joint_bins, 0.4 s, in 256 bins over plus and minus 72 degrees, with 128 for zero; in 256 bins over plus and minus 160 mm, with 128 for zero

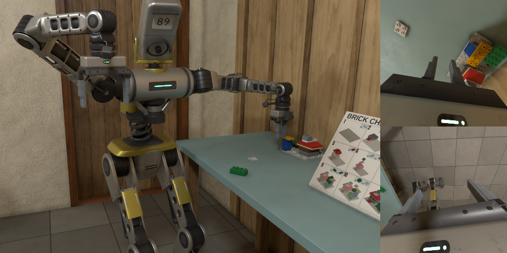R joints -13 129 31 103 -50 92 -151, 369 -321 344, 0 0 -100, 0 -100 0, 110. L joints 106 116 -106 111 -97 91 1, 232 537 99, 0 0 -100, -8 100 0, 30. Torso joints 348. Base. Camera 1286 -647 497, -81 53 -23, 55 84 1

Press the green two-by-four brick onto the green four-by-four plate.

128 128 128 128 128 128 128 255 126 117 118 152 125 121 175 69 128 128 128 128
